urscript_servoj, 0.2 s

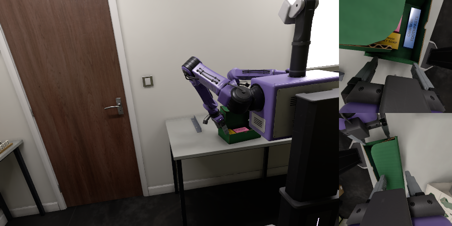R joints 90 4 93 71 -54 -114 8, 521 56 222, 0 0 -100, 100 9 0, 54. L joints 127 32 18 113 -23 -23 -64, 451 168 88, 6 -40 -91, -99 -12 -1, 94. Torso joints 818. Base. Camera -716 643 695, 93 -10 -35, -14 -98 -10
servoj([1.5632, 0.0734, 1.6288, 1.2313, -0.9394, -1.9846, 0.1471]) # right
rq_move(109) # right
servoj([2.2195, 0.5561, 0.3117, 1.9803, -0.4044, -0.3951, -1.1091]) # left
rq_move(0) # left
set_torso([0.818])
set_base([0.000, 0.000, 0.0000])

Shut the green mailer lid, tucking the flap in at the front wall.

servoj([1.5329, 0.1159, 1.6314, 1.3317, -0.9701, -1.9776, 0.1779]) # right
rq_move(110) # right
servoj([2.1848, 0.5490, 0.3152, 1.9619, -0.3986, -0.3762, -1.1329]) # left
set_torso([0.817])
set_base([0.000, 0.000, -0.0002])
